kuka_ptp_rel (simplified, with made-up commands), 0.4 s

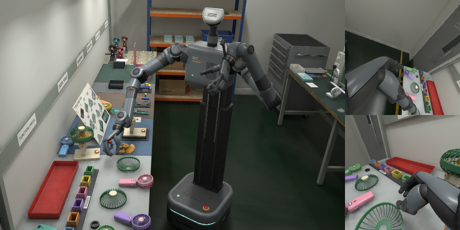R joints 37 50 -71 66 -11 -12 145, 694 -243 93, 32 56 -76, 86 -50 -1, 19, tips 17 30 123, 25 66 124, 6 65 124, -13 40 67. L joints 35 57 14 119 -119 99 -74, 535 212 584, 48 -70 -53, -63 -69 35, 96, tips 17 13 122, 29 -106 123, 6 -107 125, -18 -107 121. Torso joints 780. Base. Camera 1879 851 1128, -77 -47 -44, -54 84 4

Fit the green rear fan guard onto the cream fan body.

R: PTP_REL {A1 0.11, A2 -1.07, A3 0.10, A4 -1.15, A5 -0.13, A6 0.12, A7 -0.19}
R: GRIP(24.0)
L: PTP_REL {A1 0.03, A2 -0.01, A3 -0.05, A4 -0.10, A5 -0.03, A6 -0.04, A7 -0.06}
